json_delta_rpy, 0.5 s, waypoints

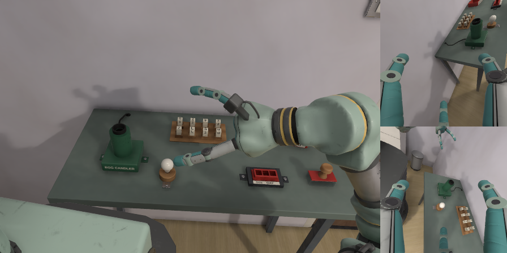R 343 -164 301, 28 83 -48, 95 -31 2, 142, tips 0 -82 147, 71 41 147, -71 41 147. L 434 431 215, 67 -56 -50, -61 -79 6, 142, tips 0 82 147, 71 -41 147, -71 -41 147. Camera -43 -192 641, 76 10 -64, 16 -99 4

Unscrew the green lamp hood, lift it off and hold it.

{"right": {"position": {"x": 0.2, "y": 0.8, "z": 0.0}}, "left": {"position": {"x": 7.3, "y": -35.3, "z": 0.7}, "rotation": {"roll": 8.8, "pitch": 1.0, "yaw": -4.1}, "grip": 0.85, "thumb": {"thumb_x": 0.0, "thumb_y": -14.2, "thumb_z": 0.3}, "index": {"index_x": -13.1, "index_y": 7.0, "index_z": 0.4}, "middle": {"middle_x": 13.1, "middle_y": 7.0, "middle_z": 0.4}}}
